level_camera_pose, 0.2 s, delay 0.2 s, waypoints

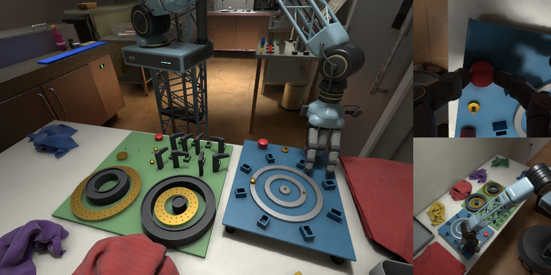R 344 448 528, -1 100 -3, -17 -3 -98, 28, tips 0 -27 175, 30 98 175, 0 24 177, -30 98 175. Camera 533, -2 60 80, 100 3 0
R586612382499600497483497402028t500500500i500500500m500500500r500500500

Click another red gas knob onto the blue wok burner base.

R586616382499600498483498401013t500533485i500498501m500450472r500498501
